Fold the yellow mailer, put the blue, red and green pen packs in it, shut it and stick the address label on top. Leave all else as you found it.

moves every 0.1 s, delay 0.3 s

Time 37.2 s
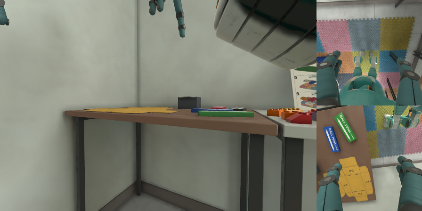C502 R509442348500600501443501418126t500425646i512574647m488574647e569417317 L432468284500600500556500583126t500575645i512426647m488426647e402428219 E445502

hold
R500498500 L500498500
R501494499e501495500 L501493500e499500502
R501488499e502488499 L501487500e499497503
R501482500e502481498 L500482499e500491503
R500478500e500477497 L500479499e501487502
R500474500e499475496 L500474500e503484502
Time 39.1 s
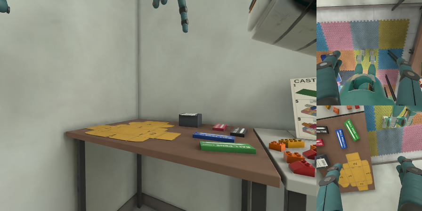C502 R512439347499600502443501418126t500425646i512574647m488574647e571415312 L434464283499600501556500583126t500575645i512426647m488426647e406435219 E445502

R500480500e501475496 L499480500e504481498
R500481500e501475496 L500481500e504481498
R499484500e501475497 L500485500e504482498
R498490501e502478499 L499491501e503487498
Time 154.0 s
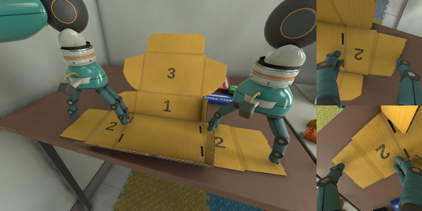C535 R550561306500600500432500573120t500431646i512568647m488568647e603493255 L457557323500600501400500507126t500575646i512426647m488427647e394501282 E513534

L474500466500493503500
Rt500501501 L483502456498493501500
Rt500502501i500502500m500502500 L487503452497494500500
L490504454497495500500
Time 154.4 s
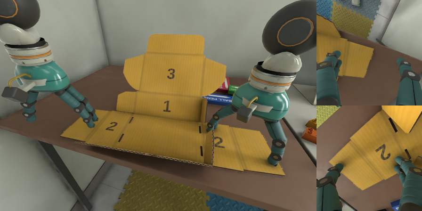C534 R550563307499600501432499573122t500429645i512568647m488568647e603494255 L438554315491599506401491495126t500575645i512426647m488426647e380494272 E513534

L503505467499497499500
Ri500503500 L517505481
Rt500502501 L525505491499500498500
L527505500500500498500
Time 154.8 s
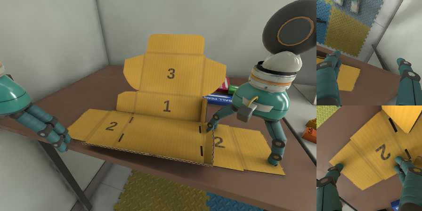C534 R550563307499600501432499573122t500429645i512568647m488569647e603494255 L431555295490599503401490486126t500575645i512426647m488426647e370490262 E513534

Rt500503501 L520508516502500499500
Ri500503499 L511511530503502500500
L504507534501508500500
Ri500503499 L501502531500515500500
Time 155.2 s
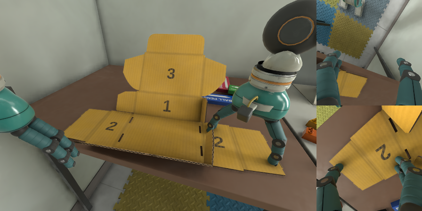C534 R550563307499600501432499573123t500429645i512568647m488569647e603494255 L441557290492600503401493485126t500575645i512426647m488426647e374496264 E513534

L503497529499518500500
Rm500500499 L506494528498518500500
Rt500503501i500503499 L509493527498518500500
L512494526498518500500
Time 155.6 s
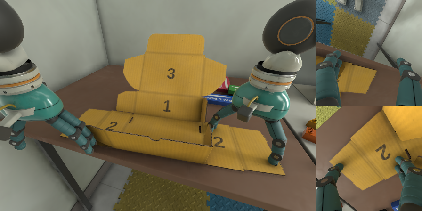C534 R550563307499600501432499573123t500429645i512568647m488569647e603494255 L443560302493600506400493497126t500575645i512426647m488426647e379498269 E513534

L515497523498517500500
Rt500504501 L518499521498517501500
Rm500500501 L521500518498518500500m500499499
L522500516498518499500
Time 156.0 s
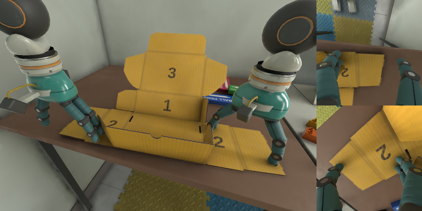C534 R550563307500600501432499573123t500429645i512569646m488569646e603494255 L447557314494600505403493525126t500575645i512426647m488426647e384496276 E513534

Ri500502500m500499501 L523502513499518499500m500498499
L524502509499517498500m500497499
L527503501498512497500m500496499
Ri500500501 L529504494497507496500
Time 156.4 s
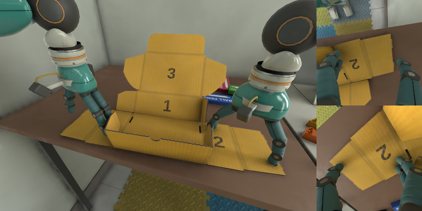C534 R550563307500600501432499573123t500429645i512570646m488570646e603494255 L455556321495600503414494550126t500575645i512426647m488428647e393497283 E513534

Rm500498501 L523503491m500497499
Rt500505502i500499500 L516501490499501499500m500501500
L509501491i500496498
Ri500498500 L505502493
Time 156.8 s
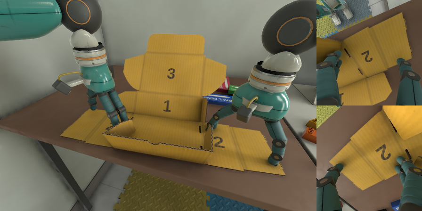C534 R550563307500600501432499573124t500429645i512571646m488570646e603494255 L467557322499600501425499566126t500575645i512429648m488425646e401499287 E513534

Li500495498
L501501499
Rt500506502i500498500
Rm500498501 L500501501
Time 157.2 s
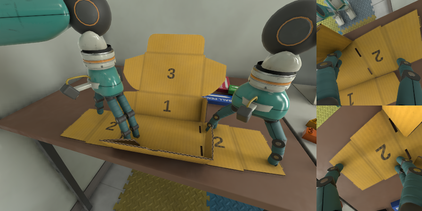C534 R550563307500600501432499573124t500429645i512570646m488569647e603494255 L471558318500600500425500567126t500575645i512428647m488426646e403501288 E513534

Ri500498501 L500501501
R501510498i500498501 L498501503
R501511498t500507502 L485499515501499501500
R501512498 L470498528502498502500i500499500
